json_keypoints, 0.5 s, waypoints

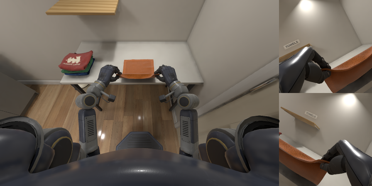R 468 -101 169, 64 37 -68, 68 14 72, 0, tips 15 36 126, 20 51 126, 2 51 127, -12 46 122, -27 86 110. L 470 118 170, 64 -38 -67, -68 14 -72, 0, tips 15 -36 124, 22 -47 125, 7 -48 126, -12 -47 122, -28 -80 109. Base. Head 0 60. Camera 98 0 584, 50 0 -87, 0 -100 0
{"right": {"points": [391.7, -145.2, 250.1, 461.4, -102.0, 161.9, 475.0, -99.2, 176.3], "thumb": [14.6, 36.1, 125.6], "index": [20.3, 51.1, 125.8], "middle": [2.5, 50.8, 126.6], "ring": [-12.0, 46.2, 121.9], "little": [-27.3, 86.4, 110.0]}, "left": {"points": [393.2, 163.0, 251.4, 462.7, 119.4, 163.3, 476.4, 116.7, 177.7], "thumb": [15.0, -35.6, 124.4], "index": [21.9, -47.4, 124.7], "middle": [6.7, -48.0, 125.7], "ring": [-12.4, -47.2, 121.6], "little": [-27.6, -79.8, 109.3]}, "base": [0.0, 0.0, 0.000], "head": [-0.001, 1.046]}

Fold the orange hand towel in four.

{"right": {"points": [431.0, -141.8, 300.6, 495.9, -102.0, 207.4, 510.5, -99.3, 220.8], "thumb": [18.4, 69.5, 110.7], "index": [19.3, 31.8, 116.8], "middle": [4.6, 40.2, 120.7], "ring": [-12.1, 46.4, 122.0], "little": [-27.6, 90.0, 109.0]}, "left": {"points": [431.9, 159.3, 301.6, 497.3, 119.3, 208.7, 511.8, 116.7, 222.2], "thumb": [17.9, -64.0, 112.2], "index": [18.8, -32.6, 117.1], "middle": [4.9, -39.3, 120.6], "ring": [-12.4, -46.9, 121.1], "little": [-27.3, -78.4, 109.3]}, "base": [-0.3, 0.0, 0.000], "head": [-0.003, 1.044]}
